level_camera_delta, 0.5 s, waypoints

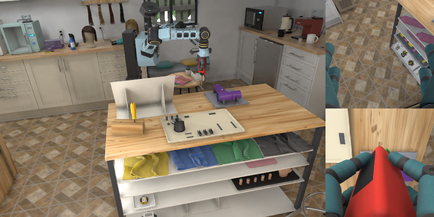R 232 496 1514, -2 99 10, -24 -11 96, 18, tips 19 -17 130, 19 18 130, -19 18 130, -19 -17 130. L 298 478 2229, 73 61 -31, -39 0 -92, 112, tips 19 66 131, 19 -66 131, -19 -66 131, -19 66 131. Base. Camera 793, -3 46 89, 100 6 0

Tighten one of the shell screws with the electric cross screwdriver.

R562521563489480497485t499525488i502460473m502459473r502540472 L500500501500500500500t500500500r500500500 B500500500
